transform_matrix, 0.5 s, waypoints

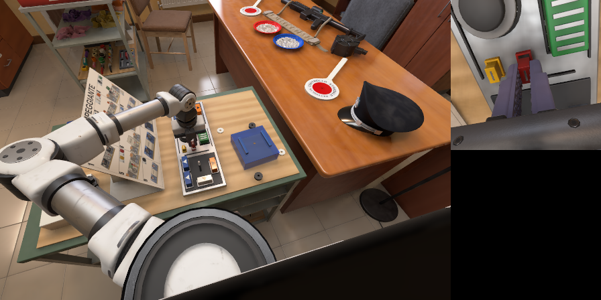R 706 -10 67, 0 0 -100, 0 -100 0, 11. Base. Camera 239 -19 675, 54 -15 -83, -26 -97 0
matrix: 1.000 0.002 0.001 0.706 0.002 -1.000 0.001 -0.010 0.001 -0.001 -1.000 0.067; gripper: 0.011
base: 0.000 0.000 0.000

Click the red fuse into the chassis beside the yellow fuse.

matrix: 1.000 0.003 0.001 0.705 0.003 -1.000 0.001 -0.010 0.001 -0.001 -1.000 0.056; gripper: 0.000
